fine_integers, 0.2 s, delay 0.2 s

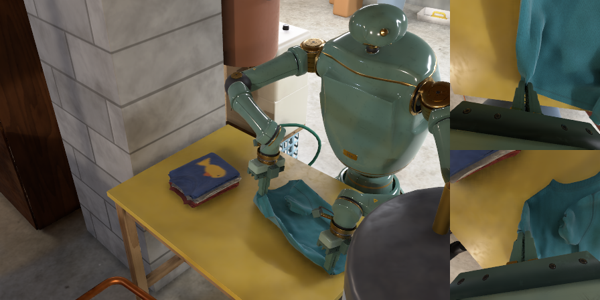R 541 -57 103, 12 -3 -99, -98 14 -12, 2. L 576 250 37, 20 -4 -98, -96 17 -20, 4. Base. Camera 1382 776 1098, -52 -63 -58, -75 66 -3
54074,-5688,10327,-20084,23197,-1478,222,57622,25017,3700,-19258,23052,-2432,416,0,0,0

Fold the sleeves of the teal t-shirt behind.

50259,-4914,10602,-20481,22511,-2126,0,56656,25207,3807,-18823,22531,-3505,596,0,-1,0
